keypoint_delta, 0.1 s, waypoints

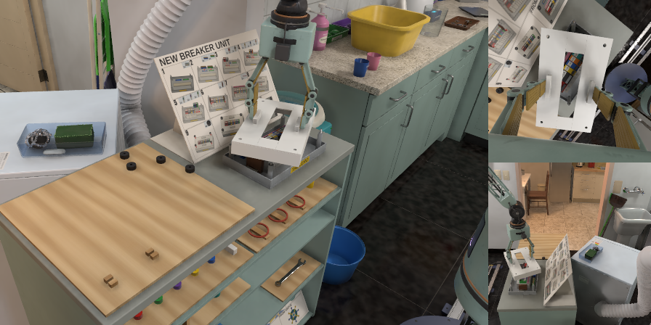R 119 516 1009, -1 100 -1, 96 0 -27, 121. Base. Camera 1511, 3 55 83, 100 -6 0

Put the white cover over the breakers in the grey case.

R508504535535500536469499469 B500499500
